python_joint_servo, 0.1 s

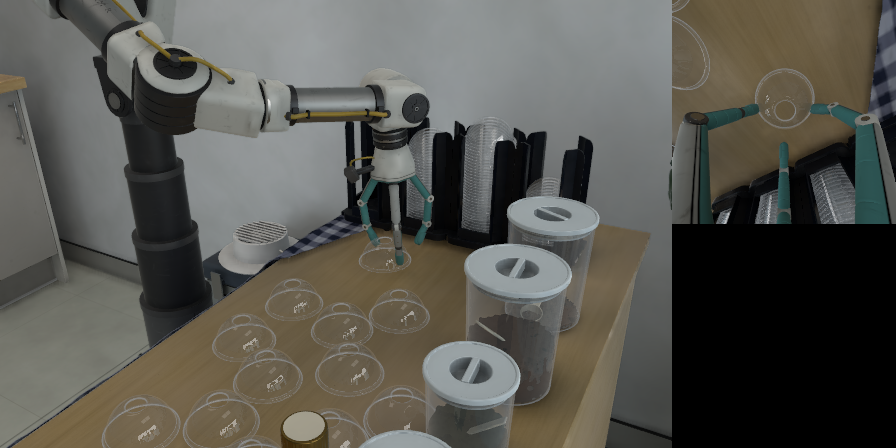R joints 56 10 -76 67 -124 78 117, 531 87 34, 4 7 -100, -46 89 5, 79, tips 0 -48 199, 42 26 200, -35 20 199. Torso joints 506. Base. Camera 1008 -868 579, -49 76 -42, 85 52 -4
arm.servo_j([0.972, 0.181, -1.320, 1.166, -2.157, 1.365, 2.036])
arm.gripper.move(0.079)
arm.move_thumb(0.000, -0.048, 0.199)
arm.move_index(0.042, 0.026, 0.200)
arm.move_middle(-0.035, 0.020, 0.199)
torso.move(0.506)
base.move(0.000, 0.000, 0.000)

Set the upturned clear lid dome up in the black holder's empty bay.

arm.servo_j([0.982, 0.186, -1.316, 1.185, -2.150, 1.380, 2.044])
arm.gripper.move(0.064)
arm.move_thumb(0.000, -0.041, 0.198)
arm.move_index(0.035, 0.018, 0.199)
arm.move_middle(-0.034, 0.020, 0.199)
